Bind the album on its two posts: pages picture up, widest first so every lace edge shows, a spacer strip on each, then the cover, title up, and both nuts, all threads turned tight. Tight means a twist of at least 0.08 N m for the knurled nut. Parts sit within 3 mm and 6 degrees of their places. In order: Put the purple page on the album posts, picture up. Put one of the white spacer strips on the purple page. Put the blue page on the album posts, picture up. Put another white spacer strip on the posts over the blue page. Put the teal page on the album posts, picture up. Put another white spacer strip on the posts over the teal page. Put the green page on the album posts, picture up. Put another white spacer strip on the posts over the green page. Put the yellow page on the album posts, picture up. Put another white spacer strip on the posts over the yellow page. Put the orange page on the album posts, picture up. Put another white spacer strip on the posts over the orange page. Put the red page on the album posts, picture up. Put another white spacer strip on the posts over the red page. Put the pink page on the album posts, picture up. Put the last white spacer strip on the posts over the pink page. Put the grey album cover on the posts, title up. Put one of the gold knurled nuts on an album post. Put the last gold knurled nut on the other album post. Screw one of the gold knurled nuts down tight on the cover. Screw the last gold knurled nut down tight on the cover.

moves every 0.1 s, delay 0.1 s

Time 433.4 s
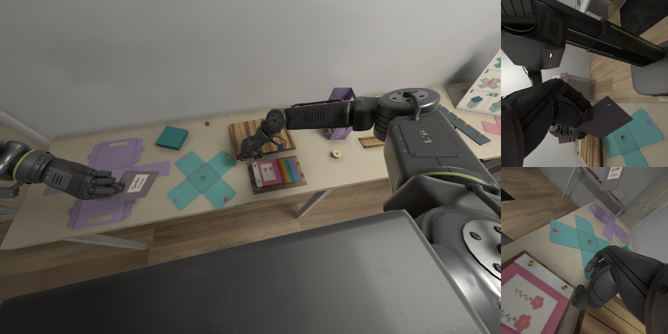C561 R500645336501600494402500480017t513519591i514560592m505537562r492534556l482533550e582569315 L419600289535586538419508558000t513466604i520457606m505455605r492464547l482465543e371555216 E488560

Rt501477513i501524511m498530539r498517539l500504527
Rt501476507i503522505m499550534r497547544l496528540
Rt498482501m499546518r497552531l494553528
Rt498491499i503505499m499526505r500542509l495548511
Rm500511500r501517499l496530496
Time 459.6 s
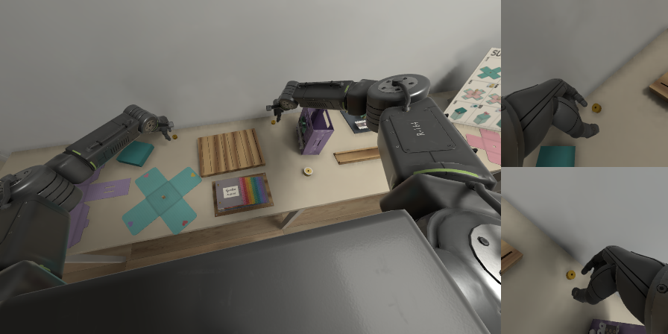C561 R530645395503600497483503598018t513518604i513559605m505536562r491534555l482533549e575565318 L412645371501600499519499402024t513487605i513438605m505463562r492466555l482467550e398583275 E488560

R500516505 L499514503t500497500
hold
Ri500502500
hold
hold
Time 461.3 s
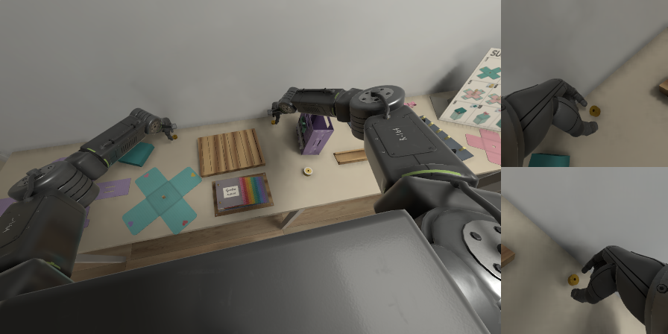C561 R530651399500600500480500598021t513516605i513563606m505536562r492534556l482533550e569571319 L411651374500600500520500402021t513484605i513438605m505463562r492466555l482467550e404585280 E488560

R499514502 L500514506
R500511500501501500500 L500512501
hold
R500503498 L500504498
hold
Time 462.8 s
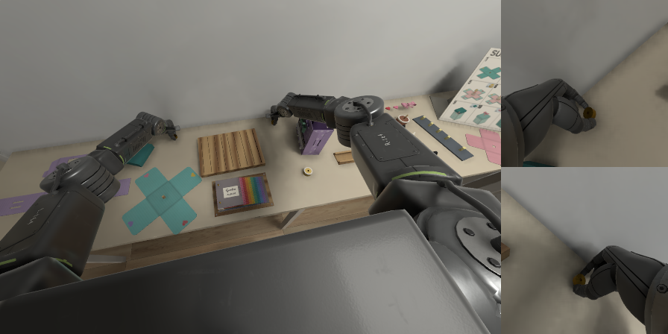C561 R529657400500600500481500598009t513524605i513555606m505536562r492534556l482533550e563577318 L411657378500600500520500402010t512477605i513444606m505463562r492466555l482467550e412587284 E488560

Rt500509497i501491497m500500498r500500498l500500498 Li500506500
Rt501514495i502486495m500500497r500500497 Lt501495498i501506498
Rl501500498 Lt501490496i502511496m500500498r500500498l500500498
Rt501515495i502485495m500500497r500500498l501500498 Lt502485495i503515495m500500497
Rm500500497r500500498 Lt501486496r500500497
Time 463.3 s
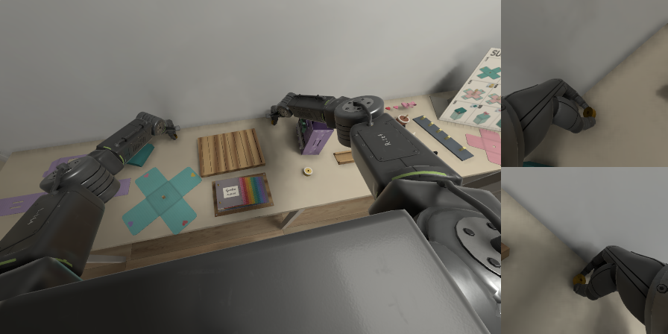C561 R529657400500600500481500598007t513525604i513553606m506536560r492534553l482533548e563577318 L411657378500600500520500402007t513475604i513446605m505463561r492466554l482467549e412587284 E488560

Rr500500498l500500498 Li502513495m500500497l500500498
Rt501514496m500500497r500500498l500500498 L501500497m500500497r500500498
Lr500500498l501500498
Rm500500497r500500498l500500498
Lt502487496m500500498r500500498l500499498
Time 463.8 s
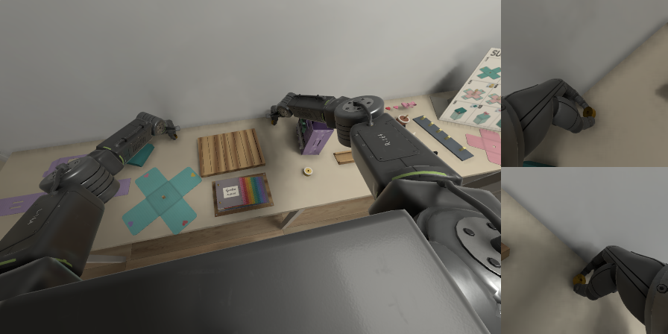C561 R529657400500600500481500598007t513525604i513553606m506537556r492533551l482533546e563577318 L411657377500600500520500402007t512474604i513446605m505463557r492466551l482467546e411587284 E488560

hold
Rm500501498r500501498l500501498 Lm500500498r500500498l500500498
Lm500500498r500499498l500500498
R500495498 L500497498
R500490497 L500492498
R500484496500498500500r499501499l500501500 L501485497m500499499r499499499l500499500
R500480494500496500500 L501478494501501499500
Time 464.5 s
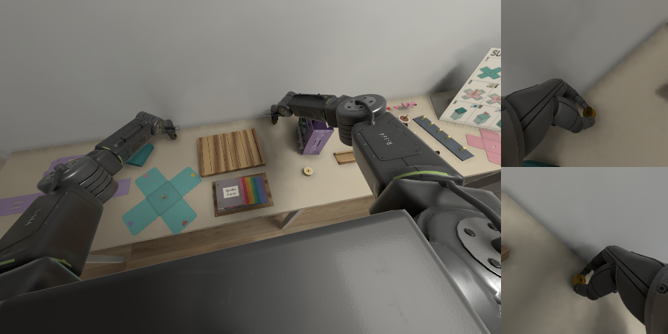C561 R529656400500600500481500598007t513525604i513553606m506538553r492534548l482534543e564576318 L411656377500600500520500402007t512474604i513446605m505463554r492465548l482466543e411587283 E488560

R498480490500491500500 L502476484501504496500
R496483485500485500500 L504476469502508493500
R493487480500480500500e518489498 L506479454502511491500
R492489477500477500500 L507484443503513491500e450493449
R492490475500475500500 L508489437503515492500
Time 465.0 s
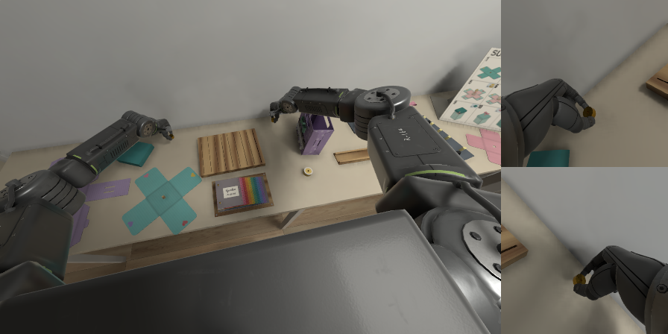C561 R528650396500600500464500593007t513525604i513553606m506538553r491535547l481535543e572571318 L412648367507600502512501401007t512474604i513446605m505462553r491465547l482465543e398585274 E488560

R492491475500475500500 L509494434502515495500
R492492474500474501500 L511498433501516498500
R492493474499474501500 L512500434500515502500
R492493473499474501500 L512501437499515505500
R491493473500474500500 L511501442498514508500
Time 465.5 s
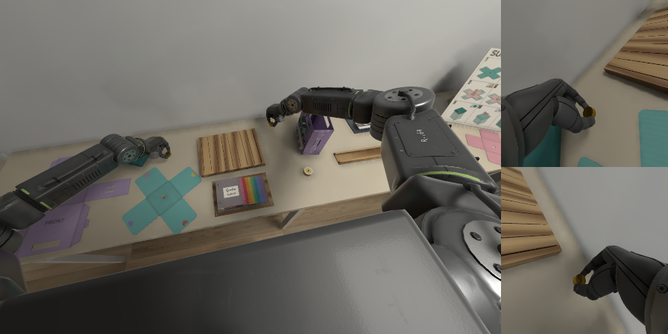C561 R524646386500600500433500574007t513525604i513553606m506538553r491535547l481535543e580569316 L416646342510599503491504400007t512474604i513446605m505462553r491465547l482465543e382582253 E488560

R491494471500474500500 L509501451498512508500
R491495471500475500500 L507500462498509507500
R491495470500475500500 L505499474498506505500
R490496469500475500500 Lt503487496i502513496r500499499
R489496467500474500500e505504496
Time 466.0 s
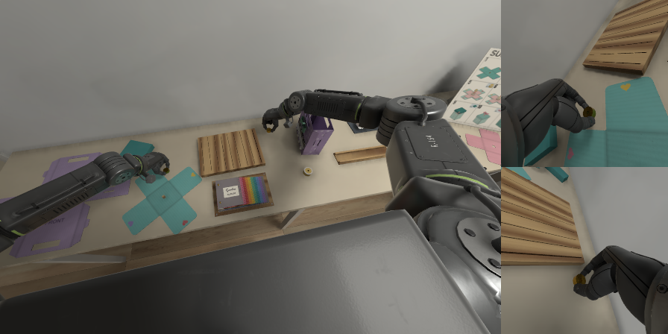C561 R521644375500600500411500546007t513525604i513553606m506538553r491535547l481535543e585572313 L419646325500600500477500403007t512474604i513446605m505462553r491465547l482465543e376578241 E488560

R488496465499474501500e504502497
R488496462499474500500
R487496459499474500500
R485497454500474500500
R483497450500475500500
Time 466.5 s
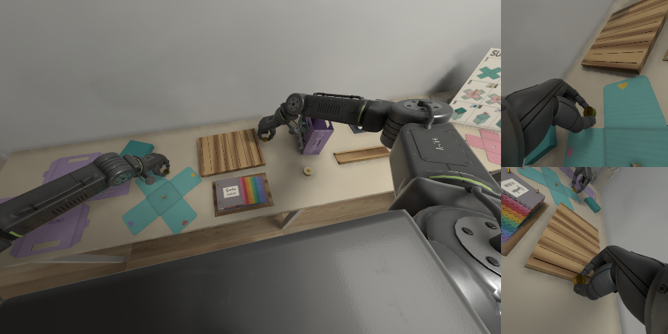C561 R515643360500600500401500510007t513525604i513553606m506538553r491535547l481535543e588572311 L419646324500600499477499403007t514474604i514446605m505462553r491464547l482465543e376578241 E488560

R482497446499476500500
R482496444499477500500e501498500
R484495449499480500500
R487495458499485500500
R491497471499490500500
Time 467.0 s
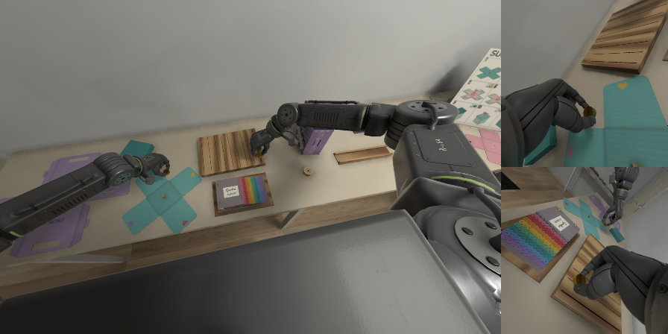C561 R508642339500600500402500478007t513525604i513553606m506538553r491535547l481535543e589572310 L419646324500600499477499403007t514474604i514446605m505462553r491464547l482465543e376578241 E488560

R495498484
hold
R500499497
hold
hold
hold
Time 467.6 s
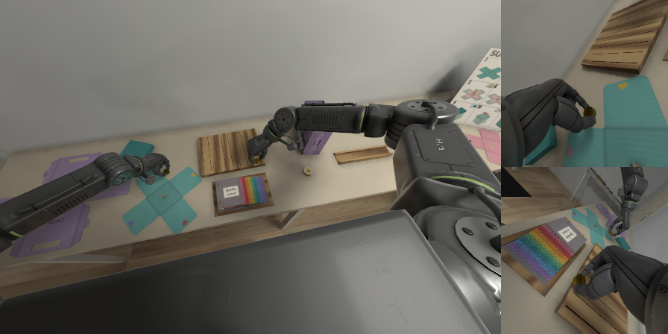C561 R506641333500600499404500472007t513525604i513553606m506538553r491535547l481535543e589572310 L419646324500600499477499403007t514474604i514446605m505462553r491464547l482465543e376578241 E488560

hold
R501500500
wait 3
R500497499 L500497499e500496502
R500491499e499490501 L500490499e500489502
R500482499e499481501 L500481499e500480502
R501474499e499474501 L501473499e500474501
R501470499e499471500 L501470498t500487496i501513496e500472501
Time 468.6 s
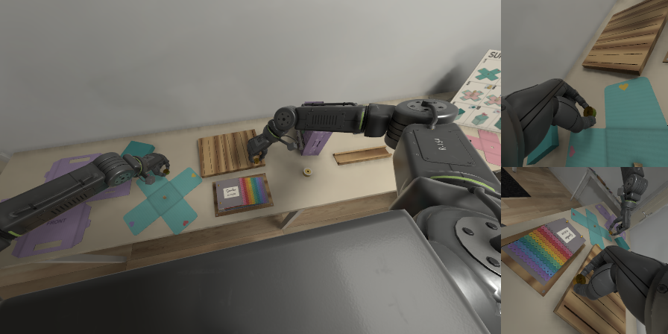C561 R506641334500600499404500472007t513525604i513553606m506538553r491535547l481535543e589572310 L419646324500600499477499403007t514474604i514446605m505462553r491464547l482465543e376577241 E488560

R501471499e499472500 L501472498e501472501
R500478499e499478500 L501478499e501479502
Le501488502
hold
hold
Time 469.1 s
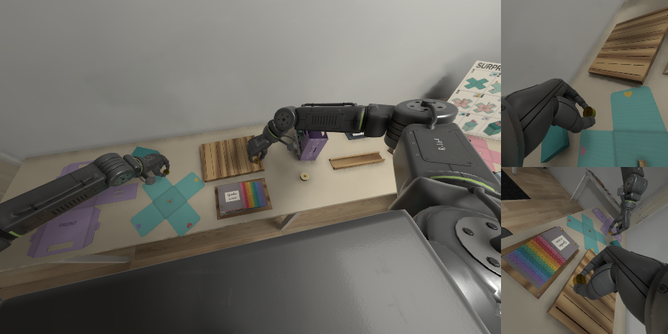C561 R506642334500600499404500472007t513525604i513553606m506538553r491535547l481535543e589572311 L419646324500600499477499403007t513474604i513446605m505462553r491464547l482465543e376577241 E488560

hold
B500501499
B497508496
B493519490
R499498498 B489531483
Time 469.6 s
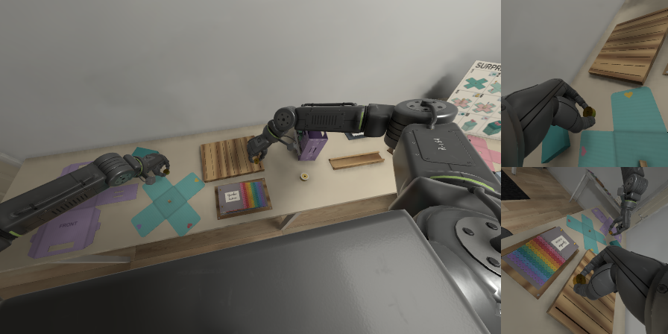C561 R506642333500600499404500472007t513525604i513553606m506538553r491535547l481535543e588572310 L419646324500600499477499403007t513474604i513446605m505462553r491464547l482465543e375577241 E488560

B486541477
B483550472
B480556468
B479560466
B479562465
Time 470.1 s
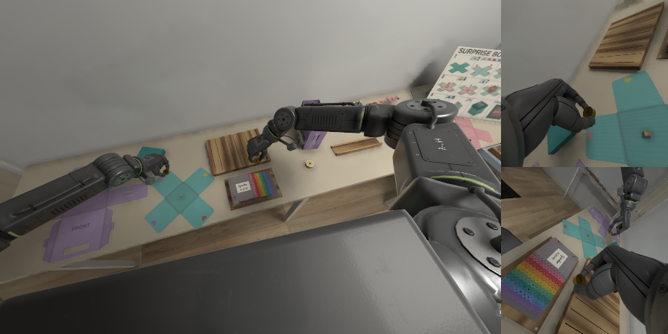C561 R506641334500600499404500472007t513525604i513553606m506538553r491535547l481535543e589572310 L419646324500600499477499403007t513474604i513446605m505462553r491464547l482465543e376577241 E488560

B480562465
B480559467
B482553471
B484545475
B488535480
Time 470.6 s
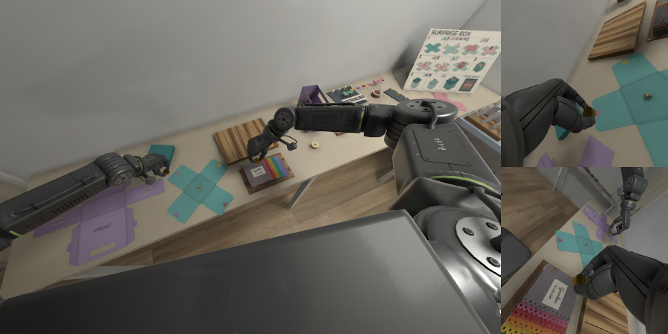C561 R507641334500600499404500472007t513525604i513553606m506538553r491535547l481535543e590572311 L419646325500600499477500403007t513474604i513446605m505462553r491464547l482465543e377577242 E488560

B491524486
B496512493
hold
hold
hold
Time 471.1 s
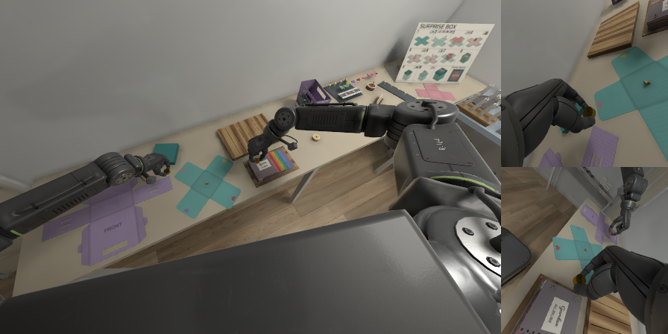C561 R507641334500600499404500472007t513525604i513553606m506538553r491535547l481535543e590572311 L420646325500600499477500403007t513474604i513446605m505462553r491464547l482465543e377577242 E488560

hold
hold
hold
hold
hold
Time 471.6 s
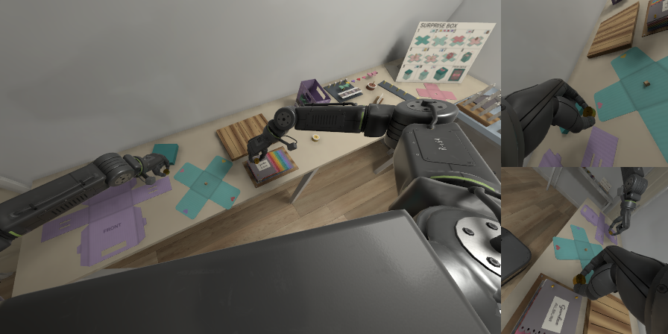C561 R506641334500600499404500472007t513525604i513553606m506538553r491535547l481535543e589572311 L419646324500600499477500403007t513474604i513446605m505462553r491464547l482465543e376577241 E488560

hold
hold
hold
R500509499
R500520500
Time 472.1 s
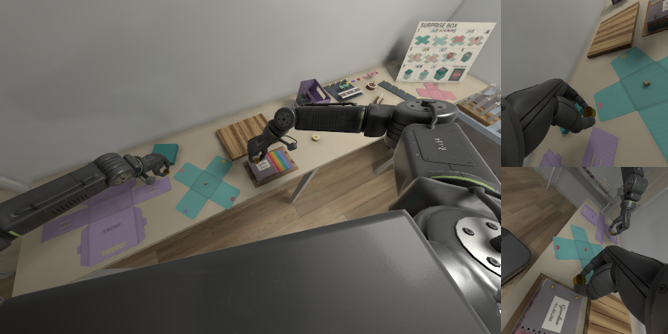C561 R506641334500600499404500472007t513525604i513553606m506538553r491535547l481535543e589572310 L419646324500600499477499403007t513474604i513446605m505462553r491464547l482465543e376577241 E488560

R500531501
R500536501501500500500
R500534500
R500528499
R500517499
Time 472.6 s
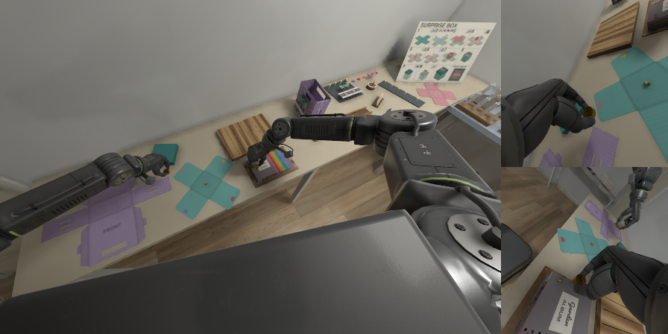C561 R506654334500600500404500472007t513525604i513553606m506538553r491535547l481535543e586578310 L419646324500600499477499403007t513474604i513446605m505462553r491464547l482465543e376577241 E488560

hold
hold
Rt500514496i503485495r500501500
hold
hold
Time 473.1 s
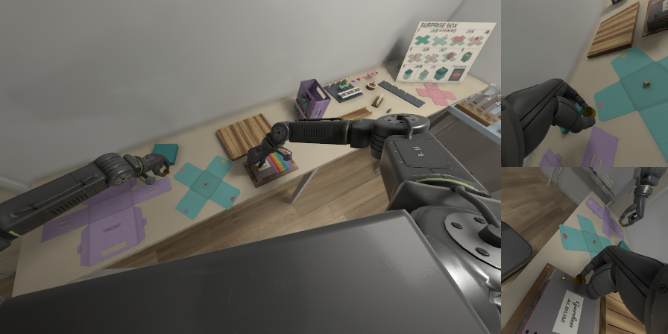C561 R506657334500600500404500472007t512525604i513553606m506538553r491535547l482535543e585581310 L419646324500600499477499403007t513474604i513446605m505462553r491464547l482465543e376577241 E488560

hold
hold
hold
R501500498
R502500496
R503500494t503514496
